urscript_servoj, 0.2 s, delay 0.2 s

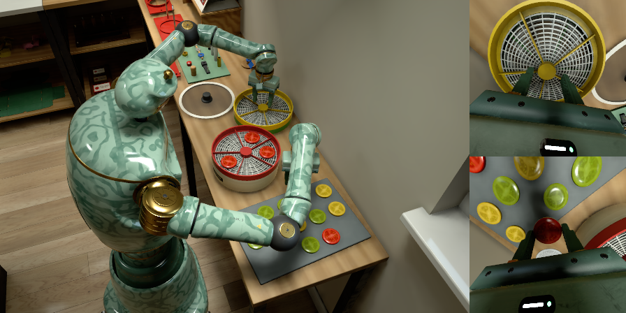R joints 84 28 -64 94 129 -139 46, 529 -140 91, 0 1 -100, -92 40 0, 54. L joints 117 41 -115 82 -103 93 -128, 577 277 83, 0 -1 -100, -68 73 -1, 54. Torso joints 265. Base. Camera 77 -827 1107, 22 63 -75, 94 -33 0
servoj([1.4684, 0.4910, -1.1125, 1.6394, 2.2483, -2.4189, 0.8077]) # right
rq_move(131) # right
servoj([2.0438, 0.7166, -2.0061, 1.4349, -1.7988, 1.6219, -2.2340]) # left
rq_move(129) # left
set_torso([0.265])
set_base([0.000, 0.000, 0.0000])

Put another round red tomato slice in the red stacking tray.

servoj([1.6292, 0.4355, -1.2227, 1.8194, 2.4381, -2.3913, 0.8473]) # right
rq_move(132) # right
servoj([2.0388, 0.7149, -2.0062, 1.4314, -1.7986, 1.6186, -2.2342]) # left
set_torso([0.267])
set_base([0.000, 0.000, 0.0001])
